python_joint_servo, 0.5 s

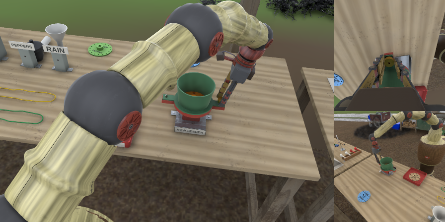R joints 38 56 16 48 12 66 60, 672 -438 115, 5 20 -98, -97 23 0, 30. Torso joints 287. Camera -123 -202 829, 71 -3 -71, 1 -100 5
arm.servo_j([0.666, 0.971, 0.273, 0.834, 0.204, 1.150, 1.048])
arm.gripper.move(0.030)
torso.move(0.287)

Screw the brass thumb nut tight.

arm.servo_j([0.657, 0.783, 0.378, 1.057, 0.227, 0.811, 2.038])
arm.gripper.move(0.045)
